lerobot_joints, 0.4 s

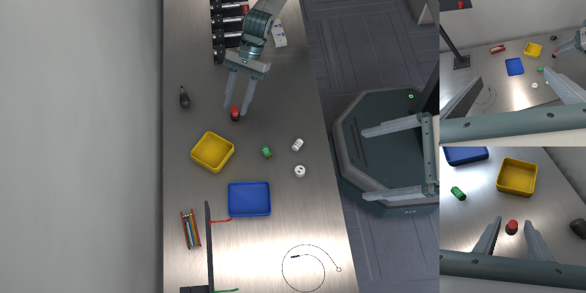R joints 59 6 -65 82 -130 66 8, 700 163 54, 34 51 -79, 84 -55 0, 48. L joints -13 60 63 131 -90 93 13, 432 528 335, 76 -21 -62, -17 -98 12, 128. Torso joints 693. Camera 688 934 1187, 5 -49 -87, -99 6 -9
{"right_j1.pos": 58.5, "right_j2.pos": 6.5, "right_j3.pos": -64.6, "right_j4.pos": 82.4, "right_j5.pos": -130.0, "right_j6.pos": 66.3, "right_j7.pos": 7.9, "right_grip.pos": 37, "left_j1.pos": -12.5, "left_j2.pos": 60.0, "left_j3.pos": 63.1, "left_j4.pos": 130.8, "left_j5.pos": -90.4, "left_j6.pos": 93.0, "left_j7.pos": 13.0, "left_grip.pos": 100, "t1.pos": 693.5}

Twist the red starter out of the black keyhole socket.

{"right_j1.pos": 58.6, "right_j2.pos": 6.5, "right_j3.pos": -64.6, "right_j4.pos": 82.3, "right_j5.pos": -129.8, "right_j6.pos": 66.5, "right_j7.pos": 7.8, "right_grip.pos": 11, "left_j1.pos": -12.5, "left_j2.pos": 60.0, "left_j3.pos": 63.0, "left_j4.pos": 130.8, "left_j5.pos": -90.4, "left_j6.pos": 93.0, "left_j7.pos": 12.9, "left_grip.pos": 100, "t1.pos": 693.5}
